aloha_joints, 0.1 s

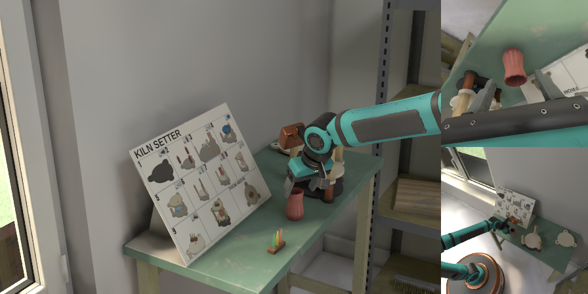R joints -21 -16 128 -13 41 25, 548 156 99, 48 3 -88, -7 100 0, 74. Camera -683 848 789, 87 -33 -37, -37 -93 -3
[-0.372, -0.273, 2.238, -0.222, 0.709, 0.435, 0.67]

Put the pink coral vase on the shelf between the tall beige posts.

[-0.362, -0.238, 2.247, -0.220, 0.672, 0.431, 0.67]
